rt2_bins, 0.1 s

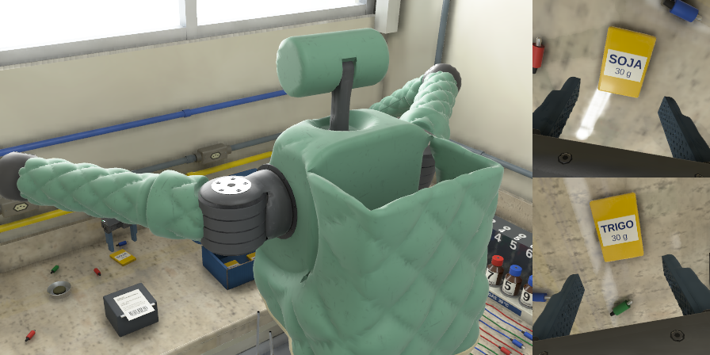R 789 -744 89, 0 0 -100, -100 -2 0, 77. L 842 222 73, 1 0 -100, 21 -98 0, 77. Base. Camera -756 725 1121, 74 -50 -45, -55 -83 1

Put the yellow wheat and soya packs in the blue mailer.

0 128 122 117 128 129 126 76 131 128 121 128 128 128 76 128 128 128
